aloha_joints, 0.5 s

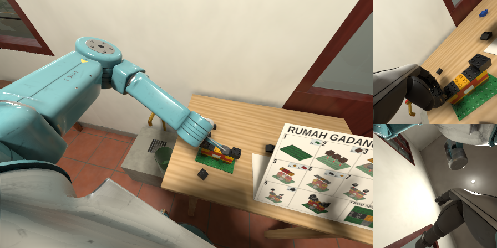R joints -11 15 23 140 -30 40 30, 377 -242 430, 90 21 38, -43 54 72, 96, tips 15 -12 123, 21 106 124, 4 106 125. L joints 93 33 -113 124 35 -84 113, 445 122 105, -1 0 -100, -99 -16 1, 26, tips 15 -27 124, 21 -68 125, 4 -69 125. Torso joints 281. Base. Head 29 52. Camera 145 36 588, 55 30 -78, 48 -88 0
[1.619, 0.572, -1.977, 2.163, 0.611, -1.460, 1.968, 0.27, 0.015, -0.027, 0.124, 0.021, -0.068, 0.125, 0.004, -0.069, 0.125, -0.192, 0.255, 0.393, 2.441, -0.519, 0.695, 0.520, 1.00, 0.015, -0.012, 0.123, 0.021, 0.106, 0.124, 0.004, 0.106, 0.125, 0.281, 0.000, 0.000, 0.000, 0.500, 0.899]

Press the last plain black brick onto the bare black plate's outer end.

[1.604, 0.570, -1.986, 2.164, 0.579, -1.463, 1.984, 0.12, 0.018, -0.051, 0.116, 0.020, -0.052, 0.120, 0.004, -0.062, 0.123, -0.192, 0.255, 0.393, 2.441, -0.519, 0.695, 0.520, 1.00, 0.015, -0.012, 0.123, 0.021, 0.106, 0.124, 0.004, 0.106, 0.125, 0.281, 0.000, 0.000, 0.000, 0.500, 0.899]
